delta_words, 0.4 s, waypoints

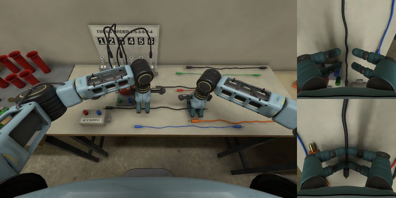R 220 578 309, 0 100 -1, -1 1 100, 1, tips 19 -8 109, 19 9 109, -19 9 109, -19 -9 109. L -22 536 312, 0 100 0, -1 0 -100, 21, tips 19 18 109, 19 -19 109, -19 -19 109, -19 19 109. Base. Head 0 57. Camera 572, 0 84 54, 100 0 0

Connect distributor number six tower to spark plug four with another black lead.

R right 58 up 13 close 1t500508493i500488490m500488491r500512491 L up 1 near 1 open 1t500500500i500500500m500500500r500500500 B500500500 E499500
